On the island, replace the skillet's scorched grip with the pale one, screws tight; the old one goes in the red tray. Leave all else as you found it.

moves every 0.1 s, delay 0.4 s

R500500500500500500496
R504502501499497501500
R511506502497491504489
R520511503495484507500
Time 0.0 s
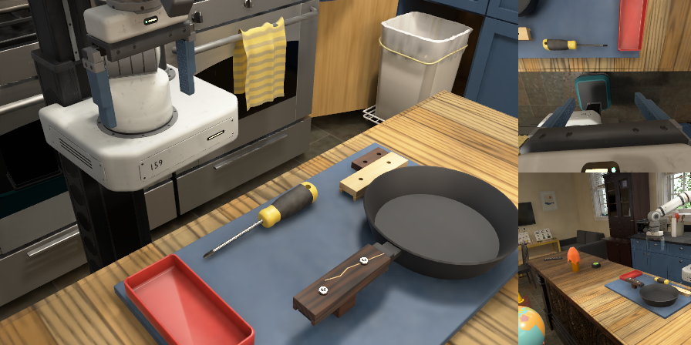C536 R465582396500600501432501427110e436496480

R527515504494478510490
R533518505494474513500
R536520506494471515492
R538521506495470516500
R538520506496470517492
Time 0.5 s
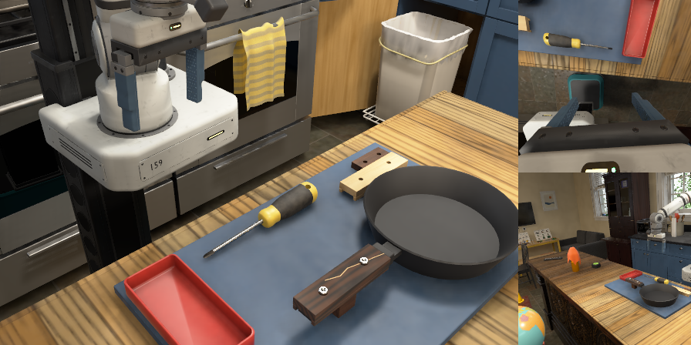C536 R471585397494600495445492417095e437496479

R539520506497471519500
R539520506499472520492
R539521506500473521500
R538520506501474522493
R536519506502475522500
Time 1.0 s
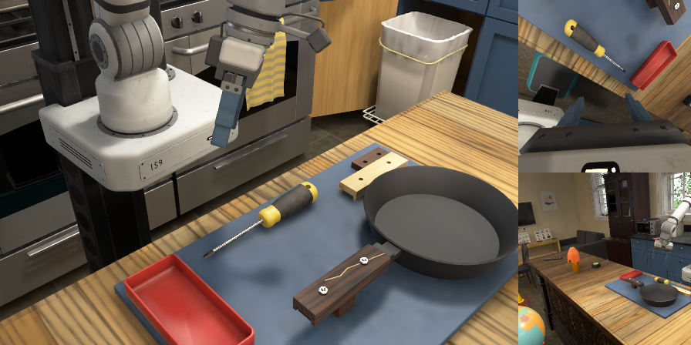C536 R489595400473593477498475403075e446497473

R534518506503477522496
R529515505503482519500
R523511504503487515500
R514507502502492509500
hold
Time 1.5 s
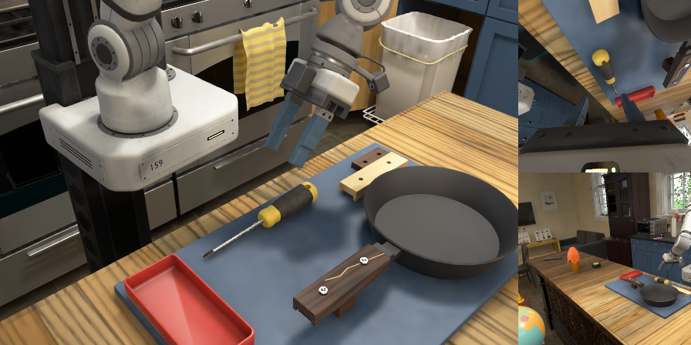C536 R509605404453579460551486415056e468504465

hold
hold
hold
R498505499
R496511497501499500500
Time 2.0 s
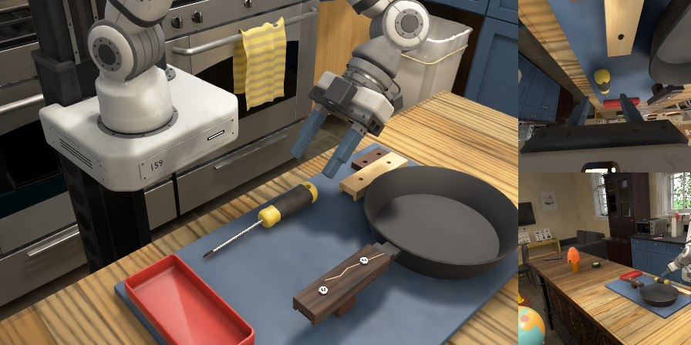C536 R517610405447570453566500425056e482511463

R494518496
R494521495
R495522496
R496520497
R497516498
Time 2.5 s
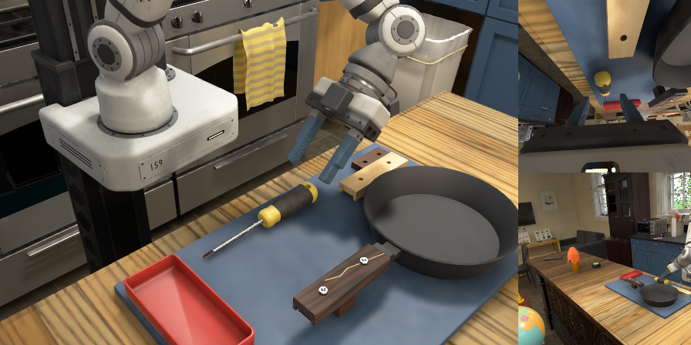C536 R516613404447571453566500425056e483511462

R498512499
hold
hold
hold
R500500500500500500460
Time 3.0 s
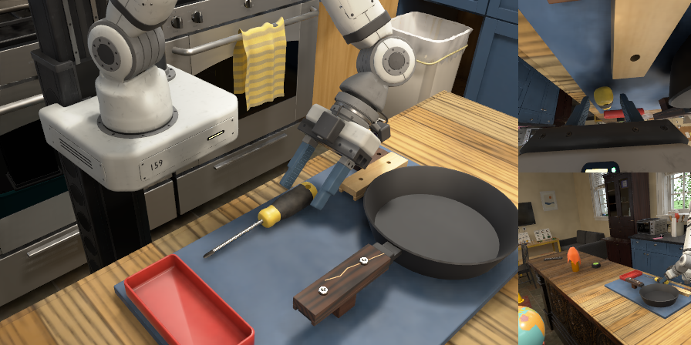C536 R514623402447571453566500425056e487514459

R500500500500500500460
R500500500500500500460
R499499500500500500460
R499500500500500500460
R500500500500500500466
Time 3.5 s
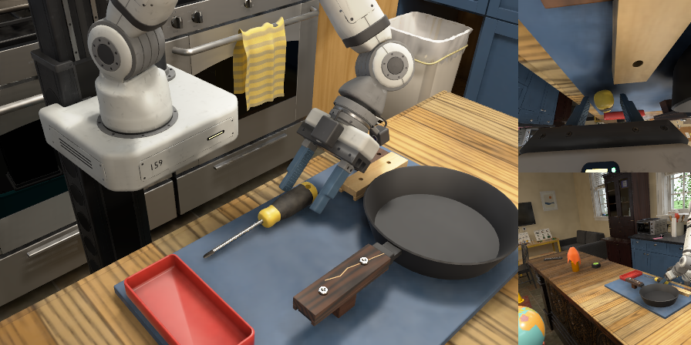C536 R514624402447571453566500425056e487515458

hold
hold
hold
hold
R500492499
R501482499500500499500
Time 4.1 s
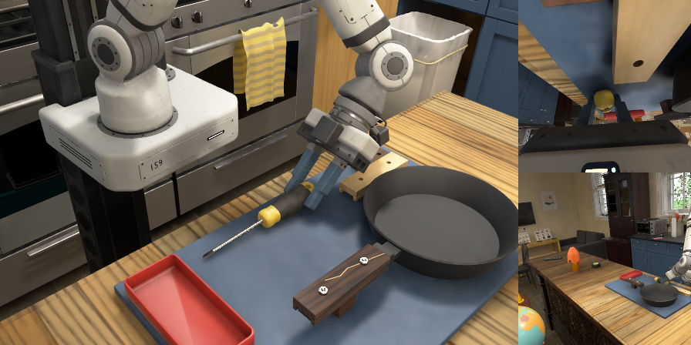C536 R514624402447571453566500425033e487515458

R504469496502501496500
R508459491505502492500
R513450483509503487500
R515444476512505482500
R517442470515507478500
R516442465516507476500
R512446462516507475500
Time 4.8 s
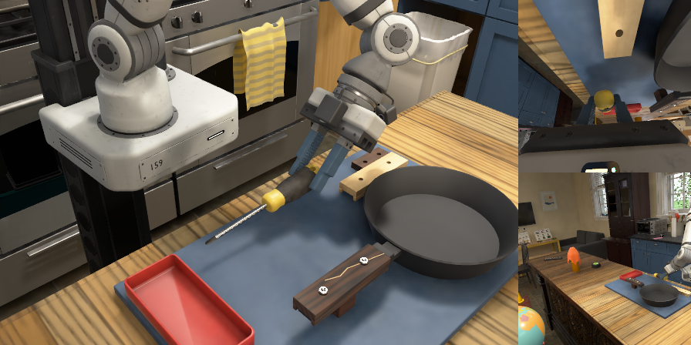C536 R516612401451576457565499424033e480510460

R508451461515508474500
R503458460513509472500
R499464459512509470500
R495470459512510470500
R492475458513510470500
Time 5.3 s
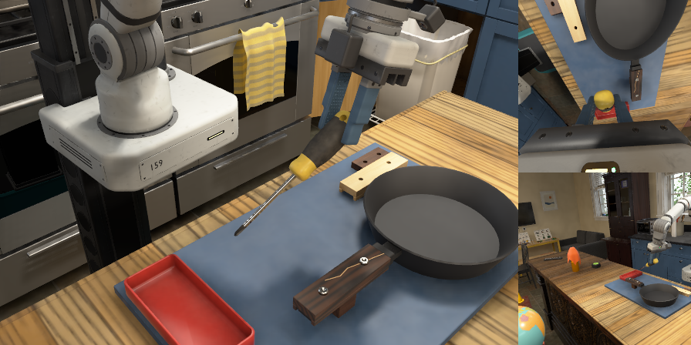C536 R524583385481597485556498417033e468506455

R490483459513509471500
R488489462513508474500
R490497469511507479500
R493505478508505485500
R496510488504502491500
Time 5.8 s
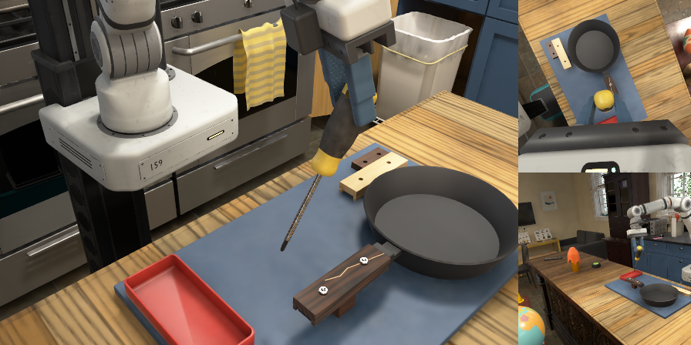C536 R524565364532594508539495408033e459510441

R498510496502501496500
hold
R500502500
R500500500
hold
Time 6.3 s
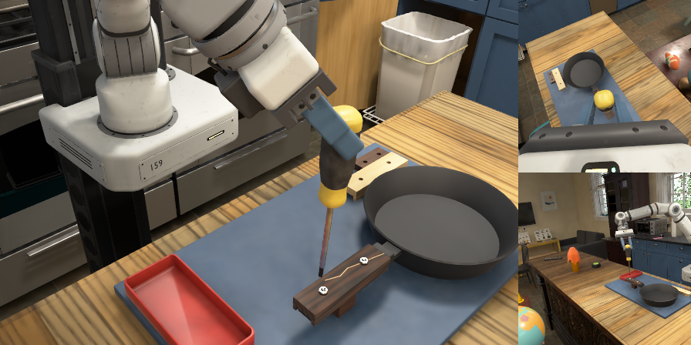C536 R519564350562576519529500404033e454516427

R500500501500500500508
R501502501
R501504500
R502507500
R501508500500500501508
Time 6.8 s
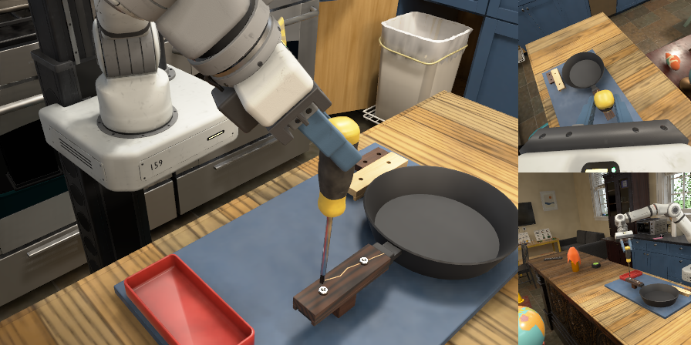C536 R519566350563575519528500404033e453517427

R501507501
R500505500499500502500
R499505500498500506508
R499506499497500511500
R500506499496500516500
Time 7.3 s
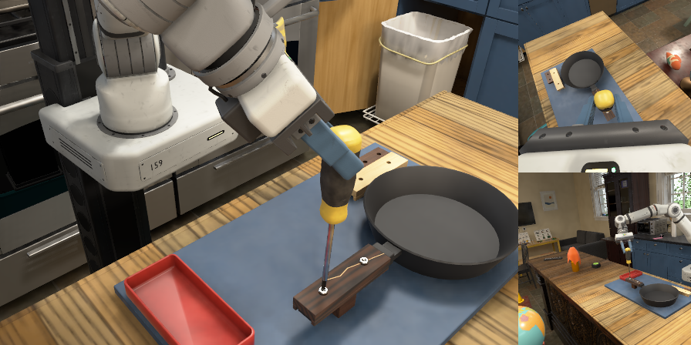C536 R520569350563576519528500404033e454517427

R500505499495500518500
R499504499495500519500
R499504500495500519500
R499503499495500519500
R499503499495500518500
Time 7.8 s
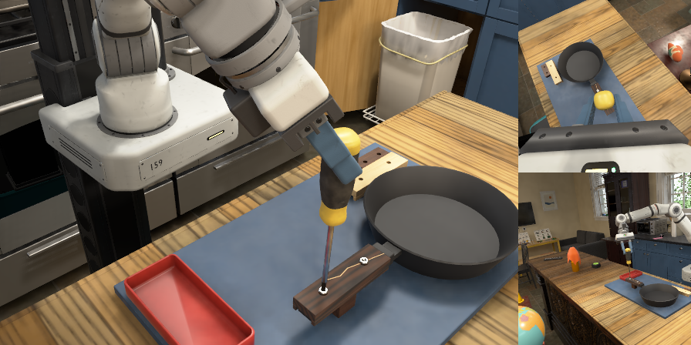C536 R520570350552584515528500404033e456517427

R498502499495500518500
R498502499495500517500
R499501499495500515508
R500501500497500511500
R500501500498500506500
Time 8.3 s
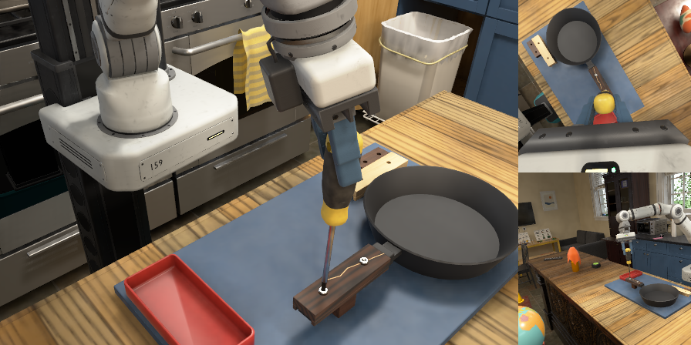C536 R519572350522597507528500404032e464519428

hold
hold
R499501500500500500500
hold
hold
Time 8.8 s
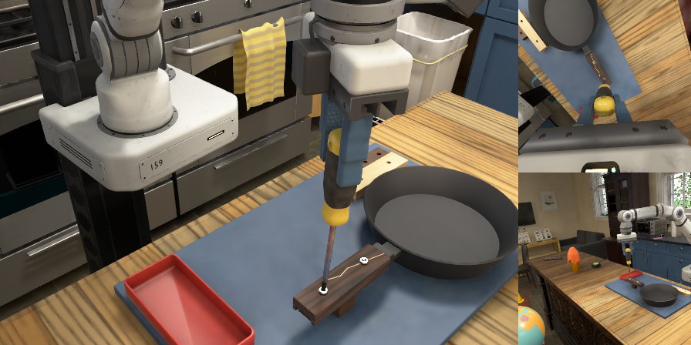C536 R519572349500600500528500404032e470521428

R500501499500500500490
hold
R500502500
R500502500500496500500
R500502500500478500500
R500502500501458500500
R499502500500446500500
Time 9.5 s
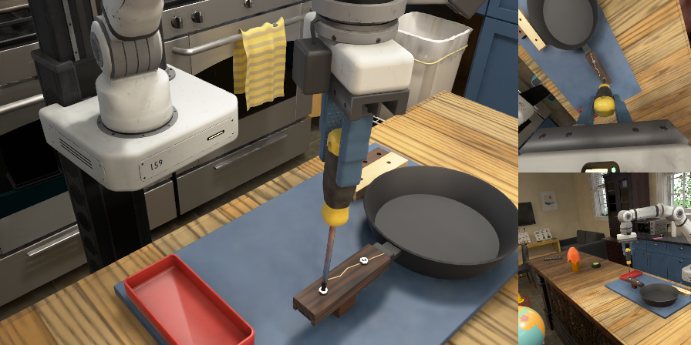C536 R519572349500600500528500404032e470522428

R499502501500444500500
R499501500500444500500
R499501500500444501500
R499501500500444501500
R498501500500448501500
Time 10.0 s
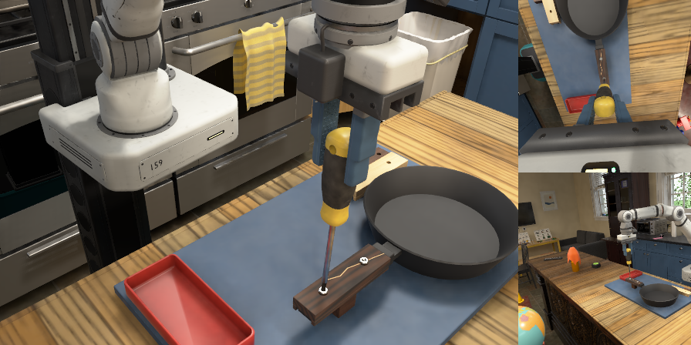C536 R519572350500600500571500429031e470521428

R498501499500466500500
hold
hold
R500501500499500501500
hold
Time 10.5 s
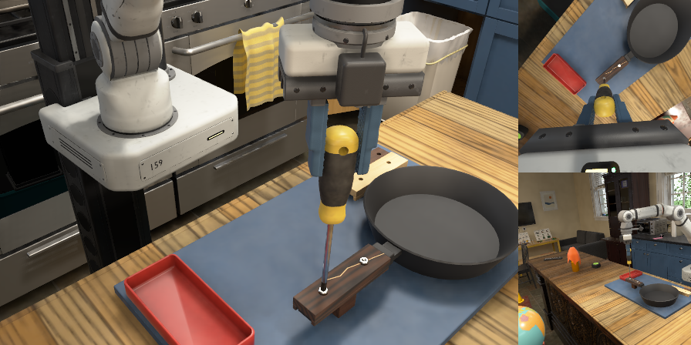C536 R519572350500600500598500519031e470521428

R499501499
R499501499
R500500499
R500498500500504501500
R501498500500525500500
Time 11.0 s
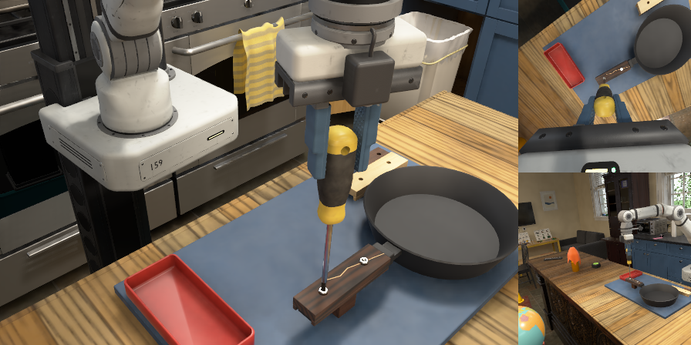C536 R519572350500600500595500531031e469521429

R500498500499547500500
R500498500499559500500
R500499500500562500500
R500499499500562499500
R500500499500562499500
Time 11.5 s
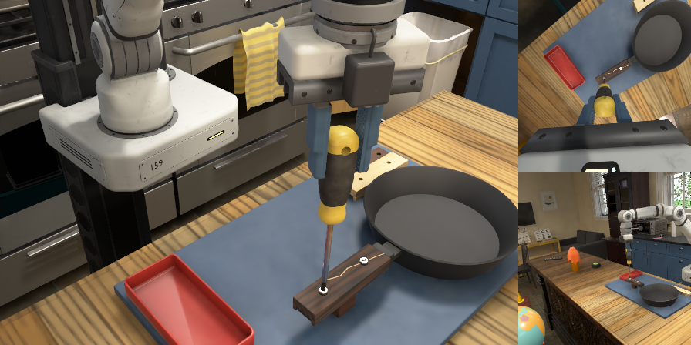C536 R519572350500600500598500518031e470521428

R500499500500562500500
R500500500500562500500
R500500500500562500500
R499500500500562499500
R499500500500562499500
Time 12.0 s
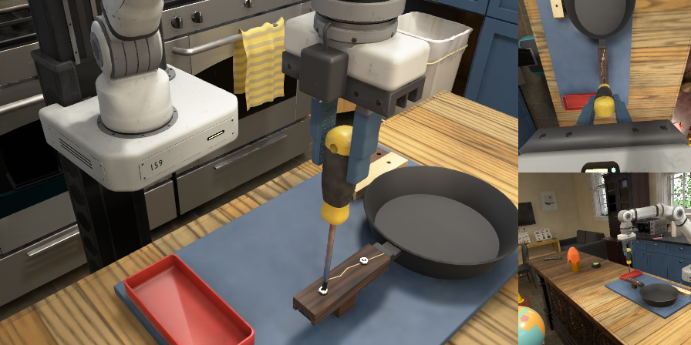C536 R519572350500600500562500421031e470521428

R499500500500562499500
R500499500500562499500
R499499500500562499500
R499500500500562499500
R499500500500562499500
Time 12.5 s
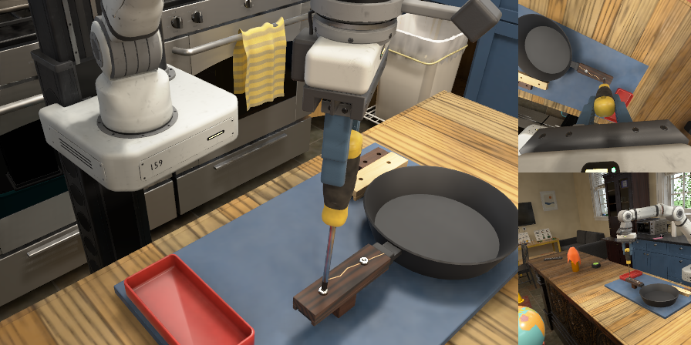C536 R519572349500600500457500410031e470521428

R500500500500562500500
R500500500500562500500
R500499501499562499500
R500499501499562499500
R500499501499562499500
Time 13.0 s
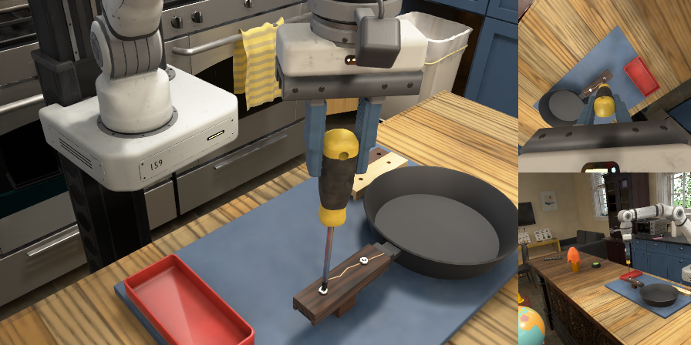C536 R518572349500600500400500498031e470521428

R500500500500558500500
R500502500500538500500
R500503500499511500500
R500503500499478500500
R500503499500453500500
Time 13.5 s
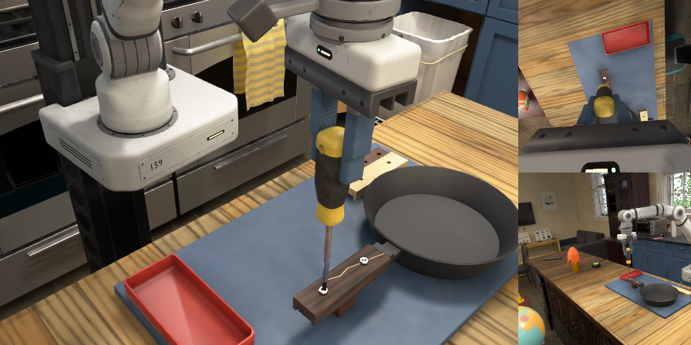C536 R518572350500600500454500589031e469521428

R500503498500440500500
R500503498500437500500
R501503499500437500500
R501503499500437500500
R501503499500437500500
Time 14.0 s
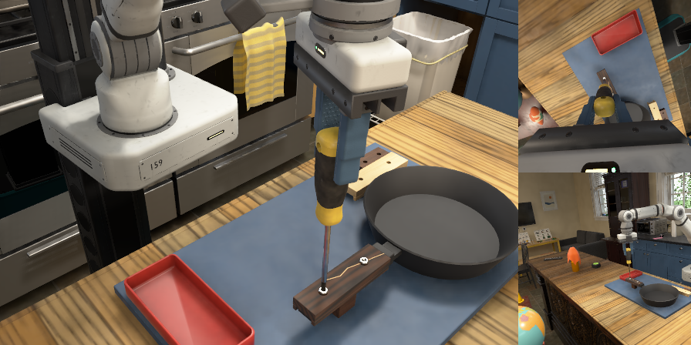C536 R518572350500600500455500589031e469521429

R501503499500436500500
R502503499500436500500
R502503499500437500500
R502503499500437500500
R501503500500437500500
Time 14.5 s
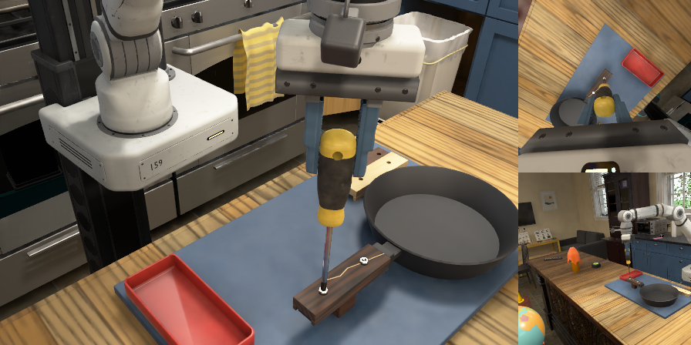C536 R518572350500600500400500500031e469521428

R501503500500436500500
R501503500500436500500
R501503500500437500500
R501503500500437500500
R501503501500437501500
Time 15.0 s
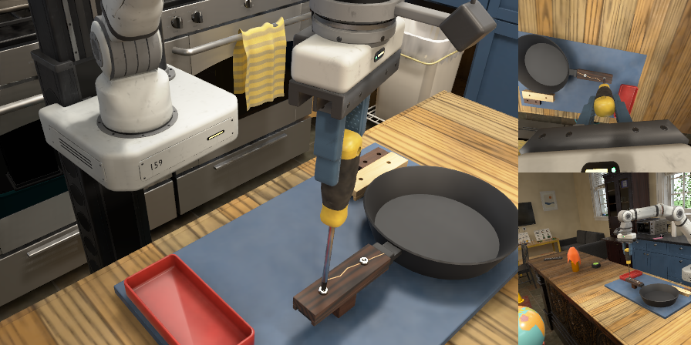C536 R518572349500600500455500411031e470521428

R501503500500437501500
R500503500500437501500
R500502500500437500500
R499502501500437500500
R500502500500441501500
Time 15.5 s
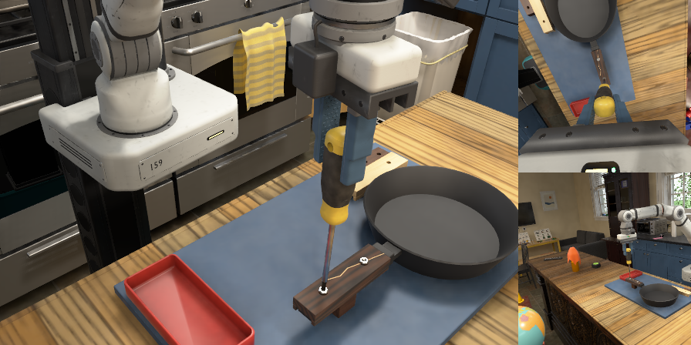C536 R519572350500600500560500420031e470521428

R500502500500461501500
R500502500500484500500
hold
R500502500500499500500
R500502499
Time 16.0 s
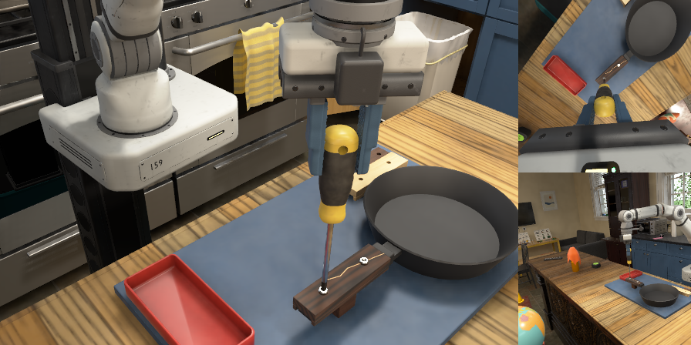C536 R519572350500600500599500517031e470521429

hold
hold
R500500500
R500498500500504500500
R500498500500524500500
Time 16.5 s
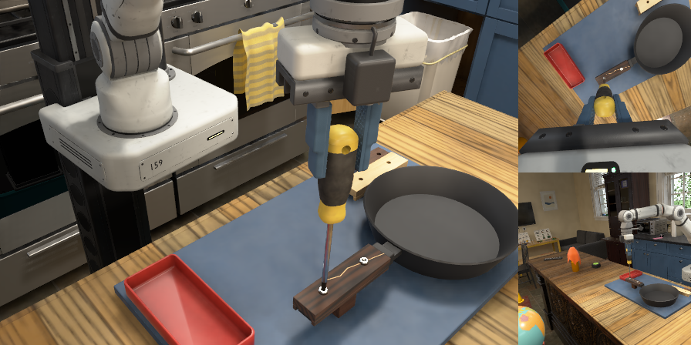C536 R519572350500600500595500530031e470521429

R500498500500547500500
R500499499500560500500
R501499499500562500500
R500500499499562500500
R500500500499562500500
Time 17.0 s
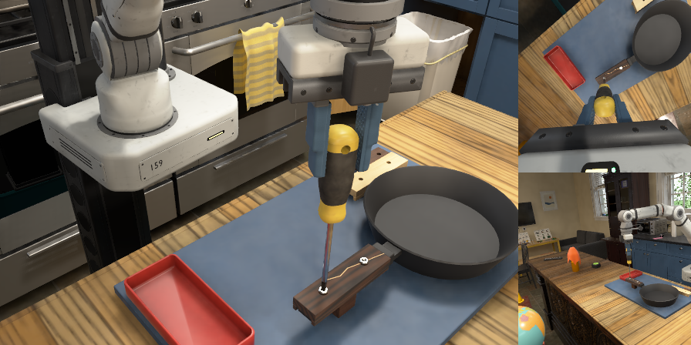C536 R519572350500600500598500518031e470521428

R499499500500562499500
R500499500500562499500
R499500500500562499500
R500500500500562500500
R499500499500562499500
